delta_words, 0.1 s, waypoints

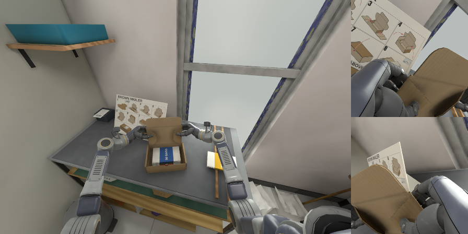R 12 507 497, -95 31 -8, -9 -2 100, 18, tips 15 32 122, 21 65 124, 4 65 124, -13 67 121, -28 66 110. L -144 507 484, 95 31 9, 9 2 -100, 19, tips 15 -32 122, 21 -65 124, 4 -66 124, -13 -68 121, -28 -68 109. Base. Camera 1510, 0 62 79, 100 0 0

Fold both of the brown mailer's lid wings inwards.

R right 4 near 2 close 1t500500500i500499501m500500500r500500500l500500500 L left 2 near 3 close 1t501499499i500500500m500499500r500500500l500500500 B500500500
